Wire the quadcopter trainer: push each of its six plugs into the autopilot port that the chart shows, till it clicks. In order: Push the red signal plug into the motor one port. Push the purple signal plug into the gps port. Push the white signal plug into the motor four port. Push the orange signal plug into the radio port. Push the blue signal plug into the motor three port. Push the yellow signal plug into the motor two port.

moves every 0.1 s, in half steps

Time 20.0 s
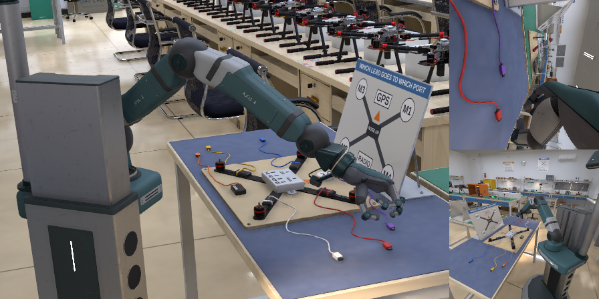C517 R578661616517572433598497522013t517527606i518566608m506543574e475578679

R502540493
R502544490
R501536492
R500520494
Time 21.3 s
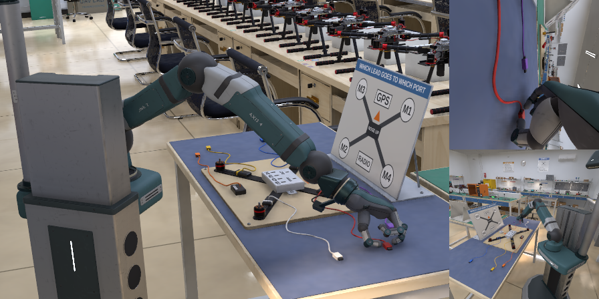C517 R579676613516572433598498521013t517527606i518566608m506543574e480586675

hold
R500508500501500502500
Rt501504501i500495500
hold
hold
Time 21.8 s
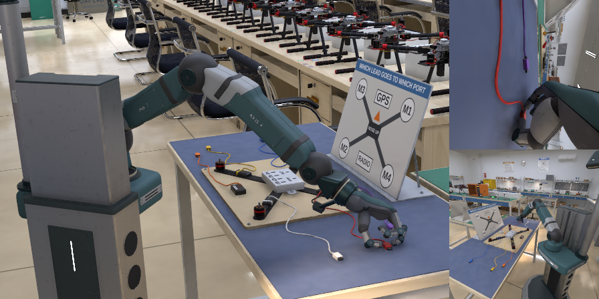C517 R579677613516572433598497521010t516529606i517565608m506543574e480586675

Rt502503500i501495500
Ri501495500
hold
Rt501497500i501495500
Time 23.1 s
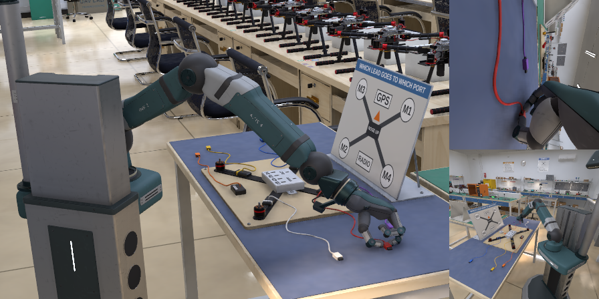C517 R579676613516572433598497521004t517532606i519557607m506543573e480586675

Rt501506498m500500497
Rm500500497
Rm500500497
hold
Rm500500497
R500508500t501506497i502490496m500500497
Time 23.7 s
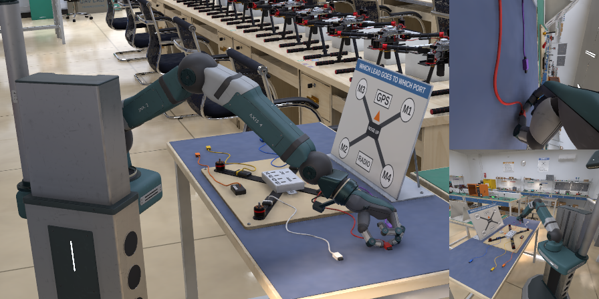C517 R579676613516572433598497521003t517533606i518558608m506544567e480586675

R498502501t501507496i502489495m500500497
R498492501i502489494m500500497
R497482505t501508496m500501498
R495470510502500499500t501506496i502490494m500501498
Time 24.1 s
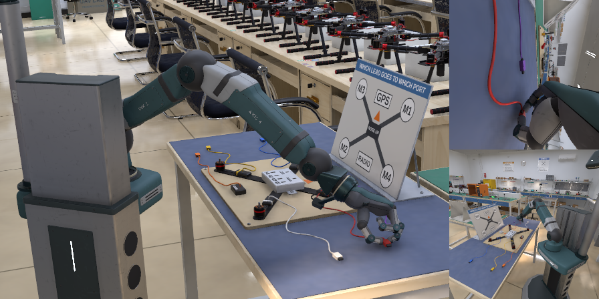C517 R579675614516573433598498521003t518533607i518558608m506544564e479585676

R493454519511504501500t500503497i501493496
R492442528522510505500t500502498i501494497m500501499
R489448530534518505500
R488460532542528506500t500504497i502492496
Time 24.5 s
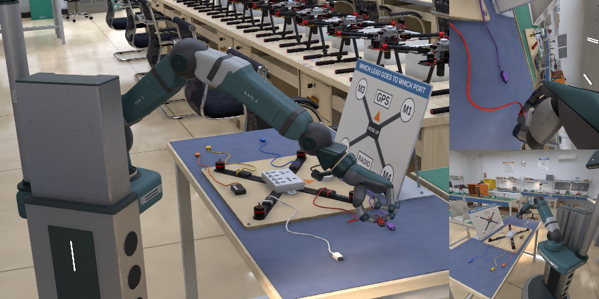C517 R576665619510582444599497513003t518533607i518558608m506545563e475578679

R488472529545534504500t499503498i501493497
R487476524544538499500t500504497i502493496
R485482523541540496500t500503498i501494496
R487484519539542493500t500502498
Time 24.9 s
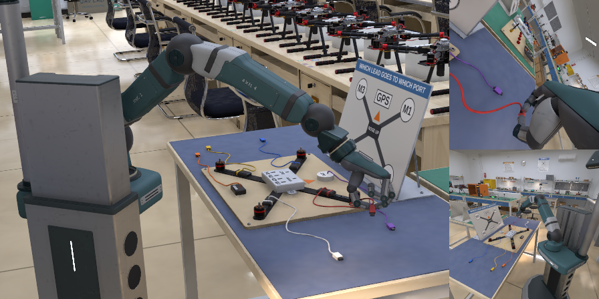C517 R573659627498597476598497480003t518533607i519558608m506545562e473575681

R489488518538544492500i500494497
R487490516535544489500
R486490515532544486500
R488492513531544484500
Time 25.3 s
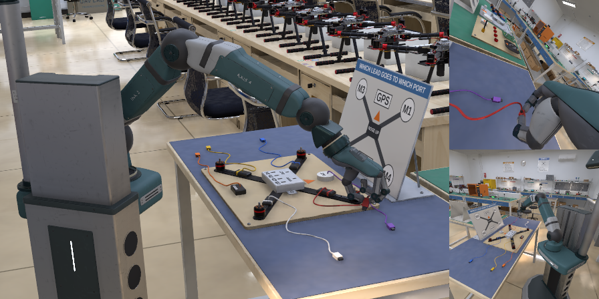C517 R570657631504600501586497448004t518533607i518558608m506545562e470573682

R488494513530544480500
R488494510527544477500
R485494510528544474500
R485496510526542472500
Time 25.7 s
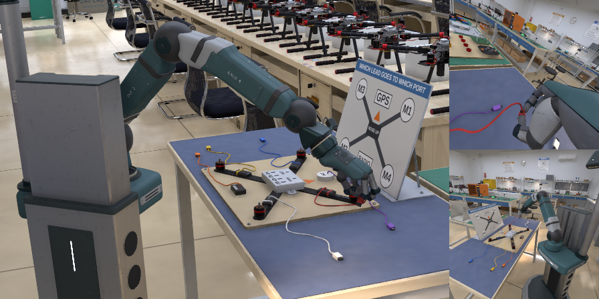C517 R568656634525595517563497423004t518533607i518558608m506545562e466568684

R487498509525540468500
R485498507523538465500
R484500506522534461500
R484500506519530460500
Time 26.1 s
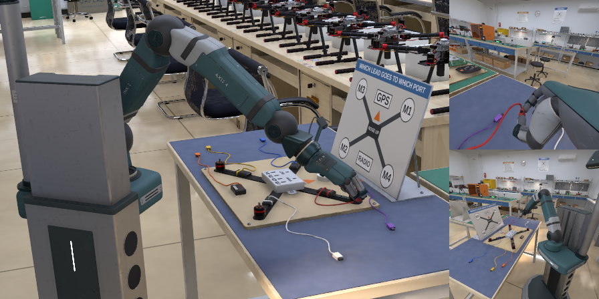C517 R566655636555581521539497408004t518533607i518558608m506545562e461564686

R488500505514524464500
R491500502509516471500
R496502501505508485500
hold
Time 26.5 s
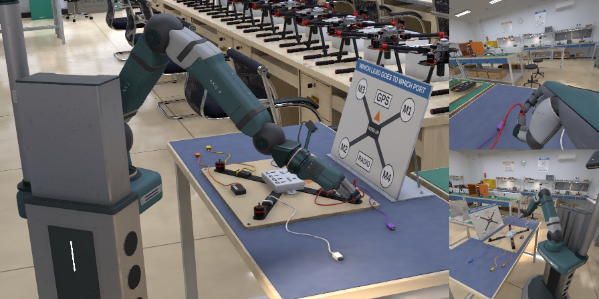C517 R565655636570569519529497404004t518533607i518558608m506545562e460564686

R500500500502500499500
hold
R500500500500500500500
R500500500
B497500503
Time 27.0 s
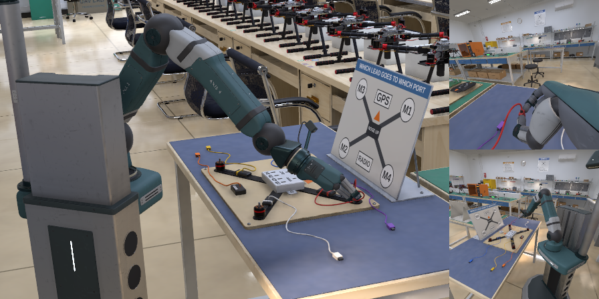C517 R565655636570568519529498404004t518533607i518558608m506545562e460564686

B491500510
B484500516
B477500522
R500500500 B470499528
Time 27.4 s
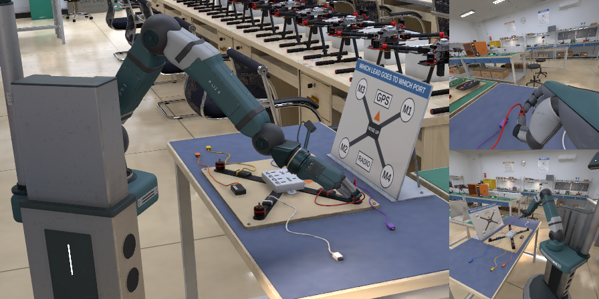C517 R566655638569569523533498406004t518533607i518558608m506545562e458564683

B464499535
R498500501 B459499540
B454498546
R501498502 B449498553
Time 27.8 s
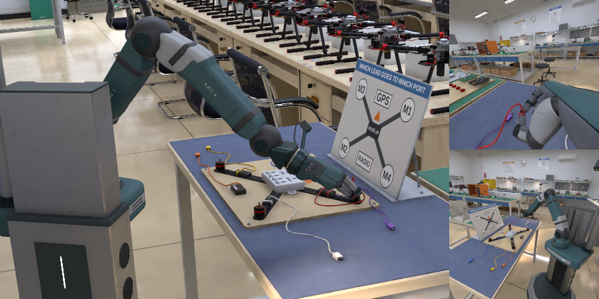C517 R565655641567568530543498410004t518533607i518558608m506545562e453564672

Rt498502498 B444497557
B439497561
B436496565
R500502500 B433496569
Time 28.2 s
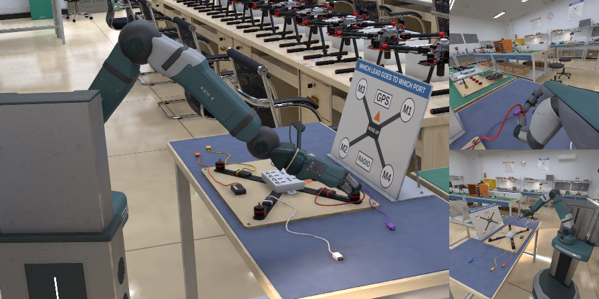C517 R564654646559568543560498420003t517533606i518558609m506545562e448564656

B431496571
B429495572
B428495575
B427495574
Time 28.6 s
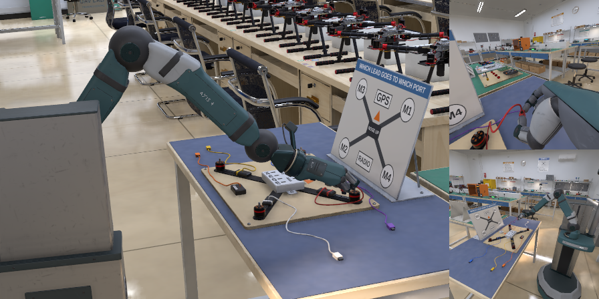C517 R561655652548568555576498436003t517533606i518558609m506545562e447564636

R501500502 B427495574
B427495574
B429495572
B432495570
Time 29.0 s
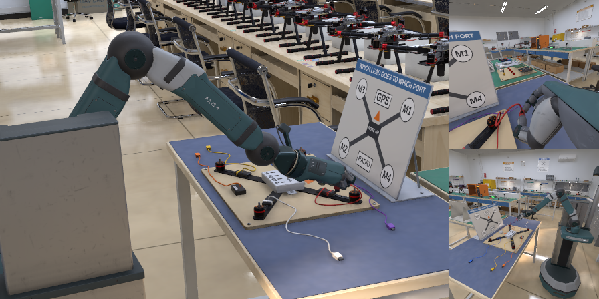C517 R558655656537568563588498452003t517533606i518558609m506545562e449564615

B434495567
B437496563
R500500500 B440496559
B445496556
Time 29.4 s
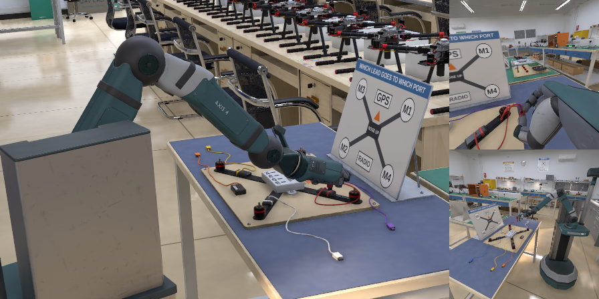C517 R554655660521568570596498473003t517533606i518558609m506545562e456564598

B450497551
B455497544
R500500500 B460498539
B466498532
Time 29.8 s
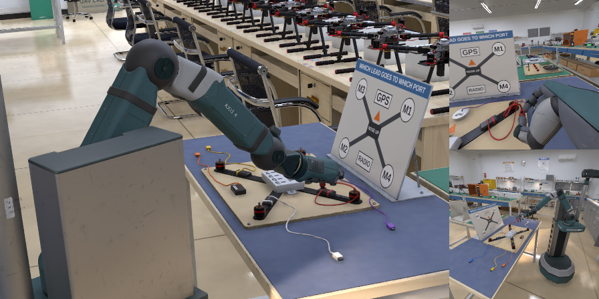C517 R550655662511568572599498487003t517533606i518558609m506545562e462564587

R500500500 B472498526
B479499519
R502500499 B485499510
B492499505
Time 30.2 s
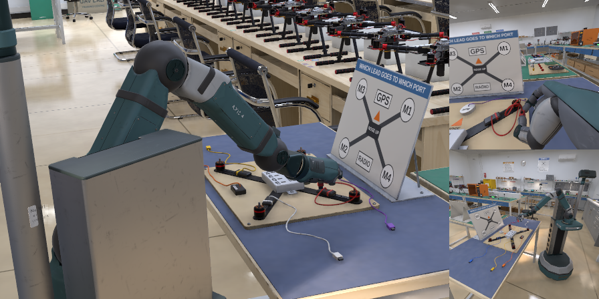C517 R549655662506568573600498494003t517533606i518558609m506545562e466564581

hold
Rt501501499i502493496
hold
hold
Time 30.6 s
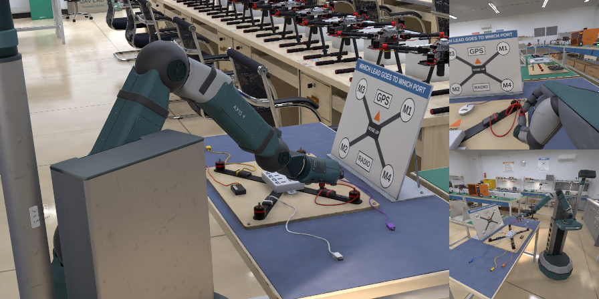C517 R550655662506568573600498494004t517533606i519557608m506545562e467564581

R470500515501496502500 B500500500
R445500537504492502500t500504497i501492495
R450498564504488502500t500506497i501491495
R469498590501486502500
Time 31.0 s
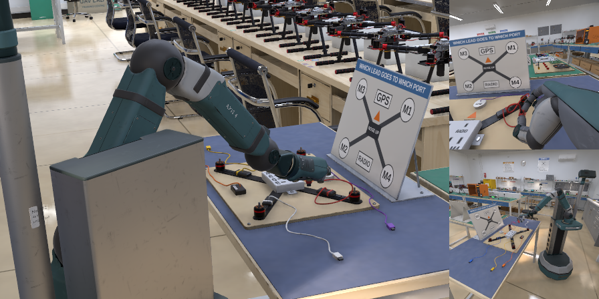C517 R542654669502567574600499499003t518533607i520557608m506545562e465563583

R492496604497486500500
R510492610497486497500t500507496i501489493
R515490610499488496500t501509495i502487492
R515492610500488497500t501511494i502486491
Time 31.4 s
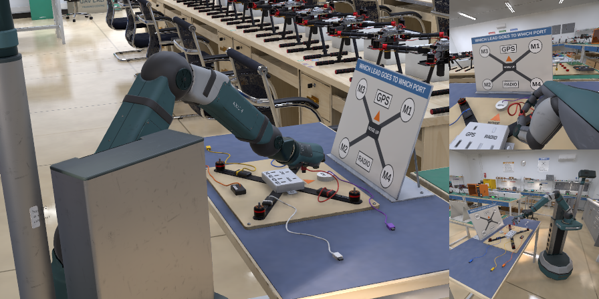C517 R543653692495568573600498509003t518533607i518557608m506545562e468572594

R505496611500490497500t501513492i504484489
R496502609500490500500t501515491i504483488
R482514599504492502500
R468524585507494505500
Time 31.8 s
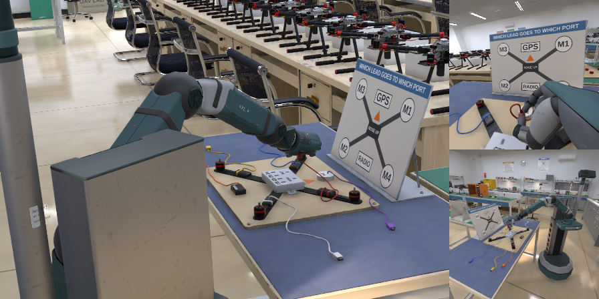C517 R541654715489568572599498517003t518533607i518557608m506545562e471585606

R455530552505494503500i504482488
R452528520504494502500
R467516502t501514492i504484489
R487504500t500510494i503487492
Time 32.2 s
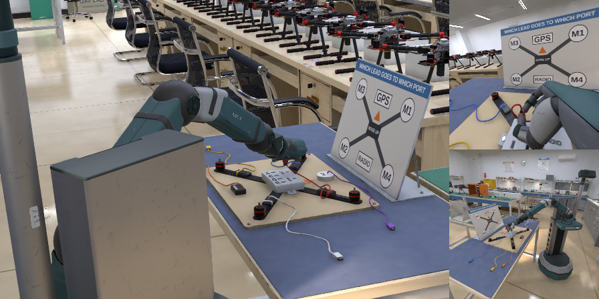C517 R533659722485566574598499520003t518533607i518557608m506545562e469588610

Rt500506496i502491494m500500499
hold
R496500501
R477502504500496497500m500500501
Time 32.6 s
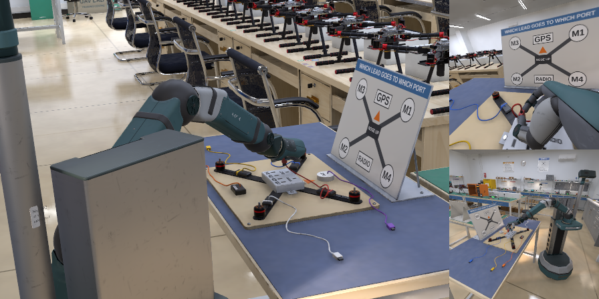C517 R532659723485566574598499520003t518533607i518557608m506545562e469588610

R458506507502492493500
R461516507502492493500
R473524505499494496500
R487522503
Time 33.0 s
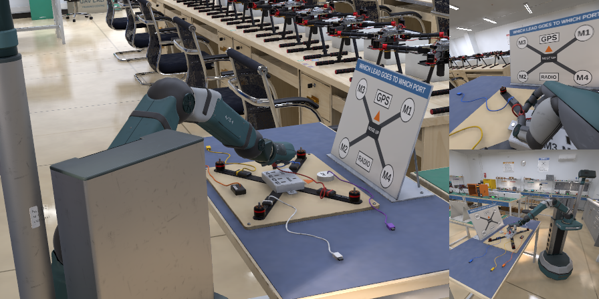C517 R525662724484566573597495526003t518533607i518557608m506545563e467587611

R496512501
R497508500
R497508500
R500506500500500500500
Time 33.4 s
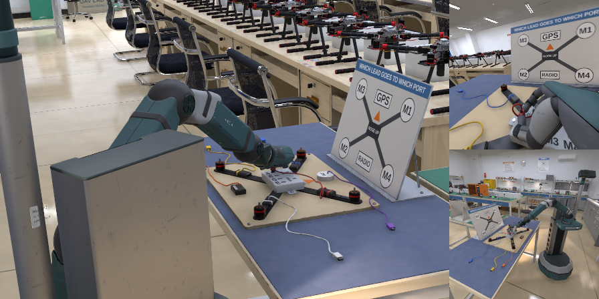C517 R524664724484566573596495526004t518533607i518557608m506545563e467588611

R500504500i502490494
Rt499508495i502488493
Rt500510494i503486492
Rt500513492i504484490
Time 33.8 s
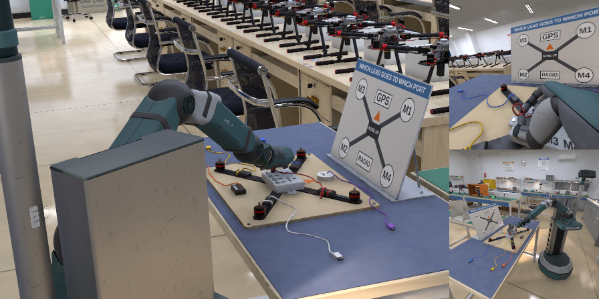C517 R524665724484566573596495526004t518533607i518557608m506545563e467588611

R500506500t500515491i504483488
R498508501i504482488
R498510501
R498512501
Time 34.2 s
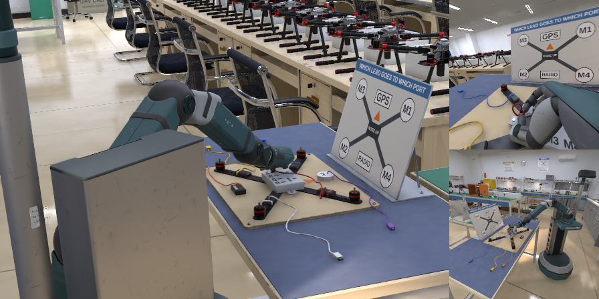C517 R524665724484566573596495526003t518533607i519557608m506545563e467588611

R500514500
R498516501
R498518501
R498518501
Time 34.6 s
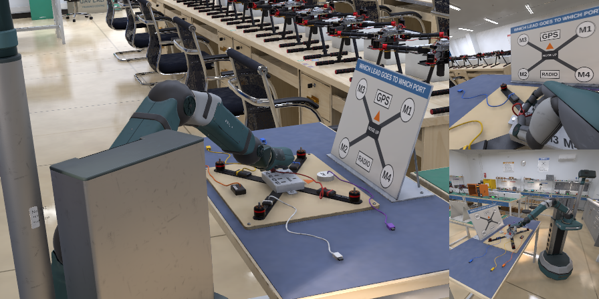C517 R524665724484566574596494526003t518533607i519557608m506545563e467588612

R498520501
R498522501
R498516501
R498516501
R498518501
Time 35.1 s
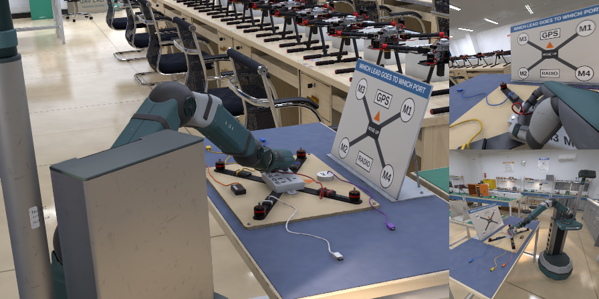C517 R524667724484566574596494526003t519533606i519557608m506545563e467589612

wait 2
R498510501500500500500
R500504500
R500500500
R500496500
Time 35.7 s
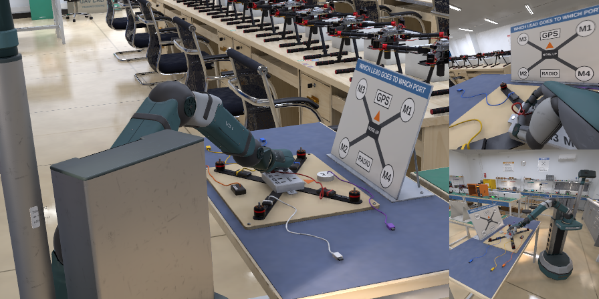C517 R525666724484566574596494526003t519533607i519557608m506545563e467589612

hold
R500496500t499514491i503484489
Rt498510494i502487492m500500499
Rt498507496i502490494
